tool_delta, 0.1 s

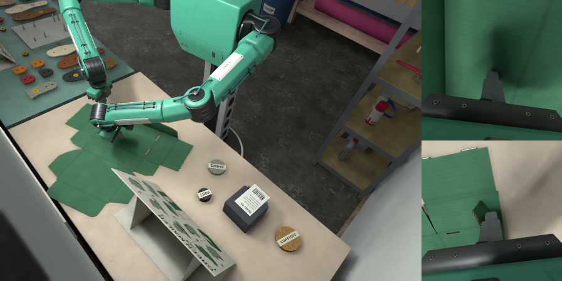R -389 931 945, -1 100 3, 38 -2 92, 0. L -289 967 797, 15 94 32, -35 35 -87, 0. Base. Camera 987, 8 76 64, 99 -11 0

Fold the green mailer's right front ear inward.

R462497504502498499500 L498499510502499501500 B500500501
